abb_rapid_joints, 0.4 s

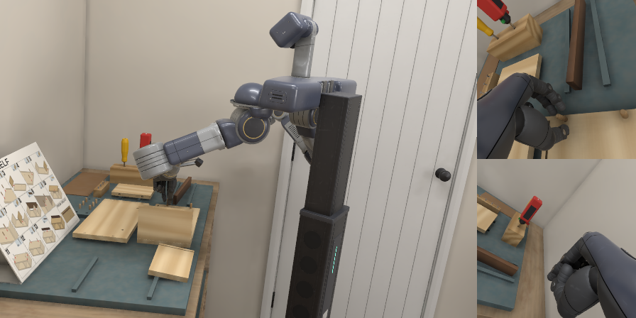R joints 98 38 -67 121 68 -69 -20, 442 -309 256, 40 14 -91, 85 31 42, 0, tips 21 44 80, 18 48 125, 6 44 75, -10 40 66, -22 39 60. L joints 44 66 -107 98 44 -45 35, 476 70 63, -3 -2 -100, -82 58 1, 20, tips 15 -29 125, 24 -64 125, 6 -65 125, -10 -40 66, -21 -39 59. Torso joints 683. Base. Camera -563 1378 678, 48 -84 -25, -85 -52 10
T_ROB_R: MoveAbsJ [98.0,38.2,-67.1,120.9,68.4,-69.4,-20.3], vmax, fine, tool0;
T_ROB_R: g_MoveTo 0.0;
T_ROB_R: Set_thumb [21.1,44.3,80.2];
T_ROB_R: Set_index [17.6,47.6,124.5];
T_ROB_R: Set_middle [6.3,43.7,74.5];
T_ROB_R: Set_ring [-10.2,39.8,66.4];
T_ROB_R: Set_little [-22.4,38.9,59.8];
T_ROB_L: MoveAbsJ [44.5,65.6,-107.1,98.0,43.9,-45.2,35.0], vmax, fine, tool0;
T_ROB_L: g_MoveTo 20.2;
T_ROB_L: Set_thumb [14.8,-29.3,124.6];
T_ROB_L: Set_index [24.1,-64.3,125.4];
T_ROB_L: Set_middle [6.2,-64.7,125.3];
T_ROB_L: Set_ring [-10.2,-39.8,66.2];
T_ROB_L: Set_little [-21.4,-39.0,59.3];
Set_torso [683.0];
Set_base [0.0,0.0,0.0];

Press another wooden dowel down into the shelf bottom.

T_ROB_R: Set_thumb [21.6,44.5,80.8];
T_ROB_R: Set_index [16.9,48.2,124.5];
T_ROB_R: Set_middle [6.4,43.7,74.4];
T_ROB_R: Set_ring [-10.1,39.8,66.3];
T_ROB_R: Set_little [-22.3,38.2,60.6];
T_ROB_L: MoveAbsJ [45.6,67.3,-106.0,100.8,44.8,-47.2,35.1], vmax, fine, tool0;
T_ROB_L: g_MoveTo 20.5;
T_ROB_L: Set_thumb [14.8,-29.0,124.6];
T_ROB_L: Set_index [24.5,-64.2,125.4];
T_ROB_L: Set_middle [6.1,-64.7,125.6];
T_ROB_L: Set_ring [-10.3,-39.7,66.2];
T_ROB_L: Set_little [-21.1,-39.0,58.8];
